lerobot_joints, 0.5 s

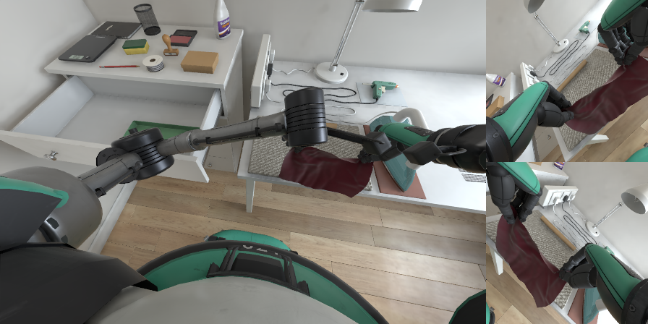R joints -20 67 21 143 55 -67 30, 383 -252 177, 1 4 -100, 97 25 2, 0, tips 19 44 124, 22 54 127, 4 41 122, -13 47 122, -27 49 109. L joints 57 13 -68 120 21 -103 65, 390 -84 176, 0 -2 -100, -97 24 -1, 0, tips 14 -40 125, 21 -52 126, 4 -48 125, -13 -47 122, -28 -49 110. Torso joints 240. Base. Camera 125 12 533, 48 10 -87, 17 -99 -2
{"right_j1.pos": -19.8, "right_j2.pos": 67.4, "right_j3.pos": 21.3, "right_j4.pos": 143.1, "right_j5.pos": 55.5, "right_j6.pos": -66.9, "right_j7.pos": 30.0, "right_grip.pos": 0, "right_thumb_x.pos": 19.4, "right_thumb_y.pos": 43.9, "right_thumb_z.pos": 124.2, "right_index_x.pos": 21.8, "right_index_y.pos": 53.8, "right_index_z.pos": 126.6, "right_middle_x.pos": 4.2, "right_middle_y.pos": 41.0, "right_middle_z.pos": 122.4, "right_ring_x.pos": -12.6, "right_ring_y.pos": 47.3, "right_ring_z.pos": 121.8, "right_little_x.pos": -27.1, "right_little_y.pos": 49.2, "right_little_z.pos": 109.4, "left_j1.pos": 57.2, "left_j2.pos": 13.3, "left_j3.pos": -68.1, "left_j4.pos": 120.3, "left_j5.pos": 21.2, "left_j6.pos": -102.9, "left_j7.pos": 65.2, "left_grip.pos": 0, "left_thumb_x.pos": 14.5, "left_thumb_y.pos": -40.3, "left_thumb_z.pos": 125.1, "left_index_x.pos": 21.2, "left_index_y.pos": -51.7, "left_index_z.pos": 126.0, "left_middle_x.pos": 3.6, "left_middle_y.pos": -47.8, "left_middle_z.pos": 125.4, "left_ring_x.pos": -12.8, "left_ring_y.pos": -46.8, "left_ring_z.pos": 122.0, "left_little_x.pos": -27.8, "left_little_y.pos": -49.2, "left_little_z.pos": 109.5, "t1.pos": 239.7, "forward.pos": 0.0, "left.pos": 0.0, "turn_left.pos": 0.0}

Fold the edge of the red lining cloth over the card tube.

{"right_j1.pos": -8.3, "right_j2.pos": 74.7, "right_j3.pos": 1.9, "right_j4.pos": 135.4, "right_j5.pos": 55.7, "right_j6.pos": -61.1, "right_j7.pos": 33.4, "right_grip.pos": 0, "right_thumb_x.pos": 16.5, "right_thumb_y.pos": 58.5, "right_thumb_z.pos": 118.5, "right_index_x.pos": 19.8, "right_index_y.pos": 39.8, "right_index_z.pos": 121.6, "right_middle_x.pos": 4.2, "right_middle_y.pos": 43.0, "right_middle_z.pos": 123.4, "right_ring_x.pos": -12.6, "right_ring_y.pos": 47.3, "right_ring_z.pos": 121.8, "right_little_x.pos": -27.1, "right_little_y.pos": 49.2, "right_little_z.pos": 109.4, "left_j1.pos": 53.9, "left_j2.pos": 14.3, "left_j3.pos": -67.9, "left_j4.pos": 113.5, "left_j5.pos": 23.6, "left_j6.pos": -96.5, "left_j7.pos": 62.9, "left_grip.pos": 0, "left_thumb_x.pos": 17.0, "left_thumb_y.pos": -61.0, "left_thumb_z.pos": 116.8, "left_index_x.pos": 20.0, "left_index_y.pos": -39.5, "left_index_z.pos": 121.0, "left_middle_x.pos": 4.1, "left_middle_y.pos": -42.5, "left_middle_z.pos": 122.3, "left_ring_x.pos": -12.8, "left_ring_y.pos": -46.8, "left_ring_z.pos": 122.0, "left_little_x.pos": -27.7, "left_little_y.pos": -49.9, "left_little_z.pos": 109.5, "t1.pos": 239.6, "forward.pos": 0.0, "left.pos": 0.0, "turn_left.pos": 0.0}
